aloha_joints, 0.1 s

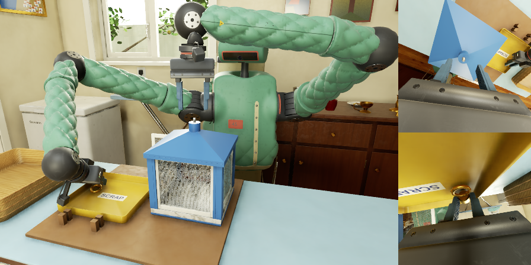R joints -39 122 20 103 -45 107 -152, 559 -528 37, -77 8 -64, -10 -100 0, 25. L joints 119 9 -87 91 119 -96 85, 628 -207 306, 0 0 -100, 0 -100 0, 56. Torso joints 452. Camera 1340 -159 455, -95 -4 -30, -4 100 -1
[2.080, 0.153, -1.514, 1.593, 2.072, -1.679, 1.484, 0.51, -0.675, 2.129, 0.345, 1.803, -0.794, 1.876, -2.654, 0.23, 0.452]

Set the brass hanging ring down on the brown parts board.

[2.080, 0.153, -1.514, 1.594, 2.072, -1.679, 1.484, 0.51, -0.657, 2.130, 0.348, 1.804, -0.782, 1.892, -2.646, 0.00, 0.452]
